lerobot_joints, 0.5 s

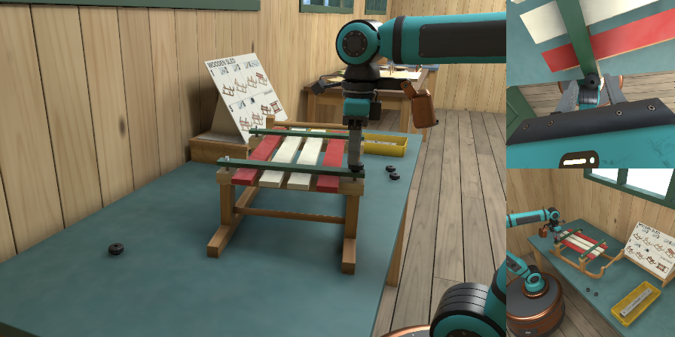R joints 16 -32 126 0 86 164, 320 -76 213, 0 0 -100, 0 -100 0, 48. Camera 275 813 482, 27 -91 -33, -96 -28 0
{"j1.pos": 16.3, "j2.pos": -32.4, "j3.pos": 126.0, "j4.pos": -0.1, "j5.pos": 86.3, "j6.pos": 163.8, "grip.pos": 43}

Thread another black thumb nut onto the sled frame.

{"j1.pos": 5.3, "j2.pos": -21.3, "j3.pos": 118.4, "j4.pos": 0.0, "j5.pos": 83.1, "j6.pos": 147.6, "grip.pos": 43}
